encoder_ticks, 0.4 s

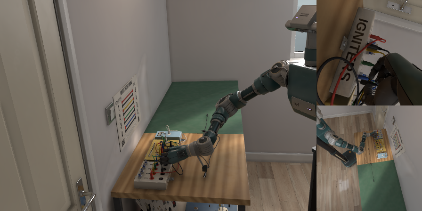R joints 40 42 -66 88 -25 -66 27, 650 -291 68, 41 -82 -40, 91 41 9, 4, tips 17 33 106, 18 61 108, 7 44 74, -10 41 65, -22 39 59. Torso joints 796. Base. Camera 1065 1003 851, -29 -89 -34, -94 33 -8
2501,2522,1293,3052,1768,1302,2355,4,17,33,106,18,61,108,7,44,74,-10,41,65,-22,39,59,796,0,0,2048

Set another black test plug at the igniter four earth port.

2521,2521,1283,3057,1797,1276,2292,4,17,33,106,18,61,108,7,44,75,-10,41,66,-21,39,59,796,0,0,2048
